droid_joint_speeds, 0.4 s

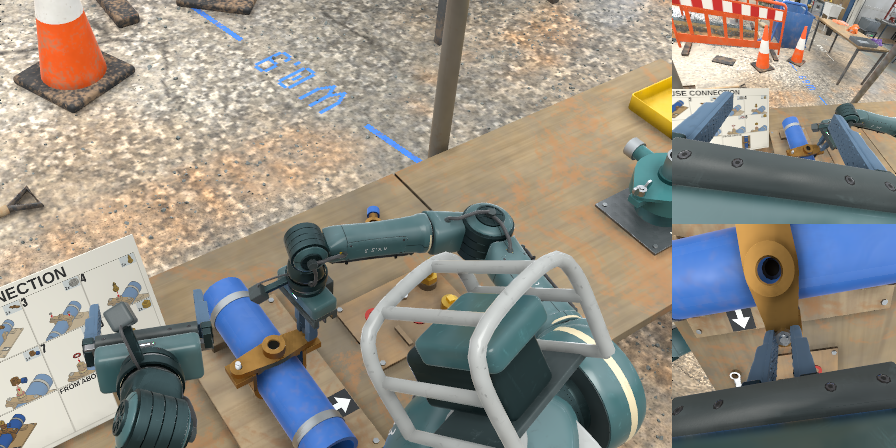R joints 90 14 -84 88 -90 96 -20, 460 -6 146, 0 0 -100, 100 5 0, 16. L joints 25 97 44 125 -73 72 30, 330 291 534, 90 -33 -29, -35 -94 -1, 110. Torso joints 344. Base. Camera -317 457 1327, 58 -39 -71, -54 -84 2

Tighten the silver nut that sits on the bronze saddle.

[-0.01, 0.00, 0.01, -0.01, 0.00, -0.01, 1.88, 1.00, 0.00, 0.00, 0.00, 0.00, 0.00, 0.00, 0.00, 0.00, 0.000, 0.000, 0.000, 0.000]
